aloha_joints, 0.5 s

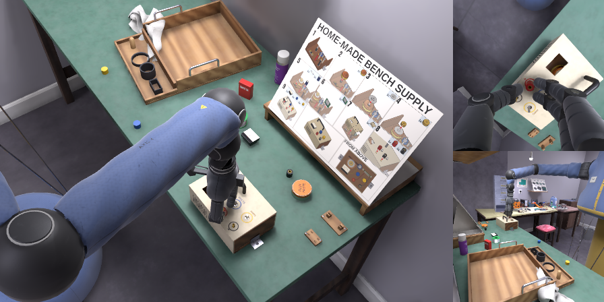R joints 96 55 -109 103 -76 0 75, 728 -406 113, -1 -1 -100, 47 88 -1, 18, tips 0 -21 177, 15 19 178, -15 19 178. Torso joints 748. Base. Camera 608 -994 1159, 13 58 -80, 98 -22 0
[1.684, 0.965, -1.906, 1.803, -1.330, 0.001, 1.317, 0.12, 0.000, -0.021, 0.177, 0.015, 0.019, 0.178, -0.015, 0.019, 0.178, 0.748, 0.000, 0.000, 0.000]

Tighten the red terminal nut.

[1.730, 0.949, -1.981, 1.798, -1.288, 0.020, 0.342, 0.12, 0.000, -0.021, 0.177, 0.015, 0.019, 0.178, -0.015, 0.020, 0.178, 0.752, 0.000, 0.000, 0.000]
